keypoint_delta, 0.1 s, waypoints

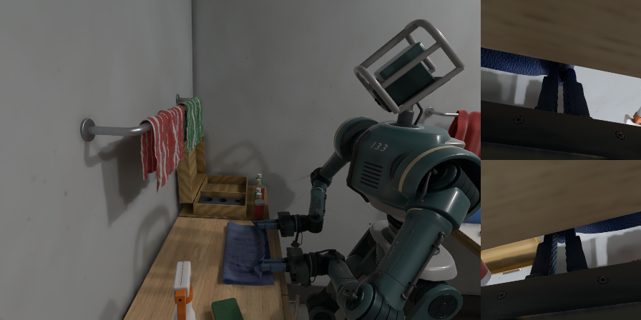R 96 553 940, -100 7 0, 0 -2 -100, 12. L 92 550 703, -100 6 1, -1 0 -100, 8. Base. Camera 585, 1 30 95, 100 -3 0

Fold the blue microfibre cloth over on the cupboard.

R505501501500501507500501492 L505501500500502491500502508 B500500500
